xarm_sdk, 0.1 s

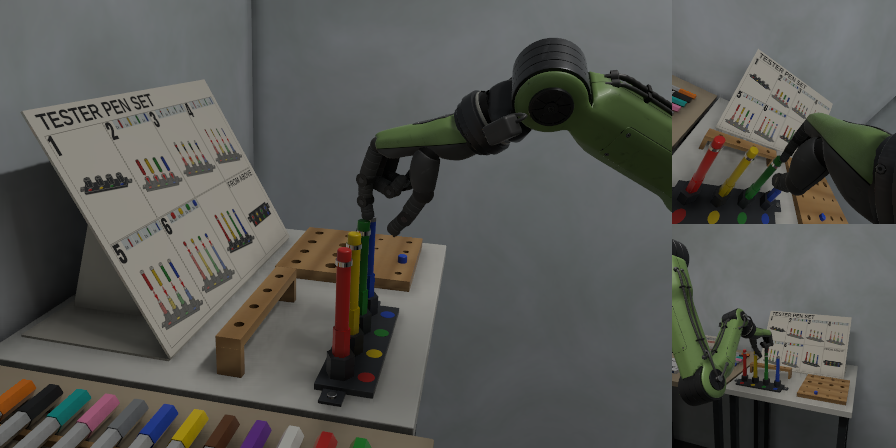R 433 -259 1007, 30 -6 -95, 93 -23 30, 10, tips 15 29 125, 15 64 125, 7 43 74, -10 40 66. Camera 269 366 1208, 31 -90 -31, -94 -34 3
arm.set_servo_cartesian([433.1, -258.7, 1006.6, 162.4, -0.6, 76.3])
arm.set_gripper_position(85)
arm.move_thumb(14.7, 29.1, 124.5)
arm.move_index(15.1, 63.9, 125.3)
arm.move_middle(6.7, 43.3, 74.1)
arm.move_ring(-9.7, 39.9, 65.8)

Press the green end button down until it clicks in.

arm.set_servo_cartesian([432.2, -263.6, 1013.0, 166.1, 0.2, 72.8])
arm.set_gripper_position(49)
arm.move_thumb(14.7, 28.0, 124.5)
arm.move_index(17.0, 54.2, 122.4)
arm.move_middle(6.6, 43.3, 73.7)
arm.move_ring(-9.7, 39.8, 65.4)
